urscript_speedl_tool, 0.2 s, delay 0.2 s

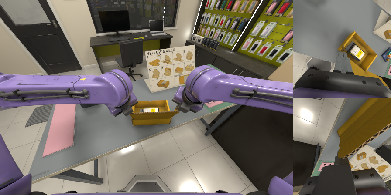R 147 346 275, -1 92 38, -86 -20 46, 2. L -86 349 264, -2 92 38, 83 -20 52, 2. Base. Head 0 46. Camera 530, 0 72 70, 100 0 0

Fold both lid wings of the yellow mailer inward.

speedl(in_tool([0.005, 0.049, 0.000, 0.01, 0.00, -1.37]), a=5) # right
rq_move(255) # right
speedl(in_tool([-0.007, 0.048, 0.001, -0.01, 0.02, 1.39]), a=5) # left
rq_move(255) # left
set_base([0.000, 0.000, 0.00])
set_head([0.00, 0.00])
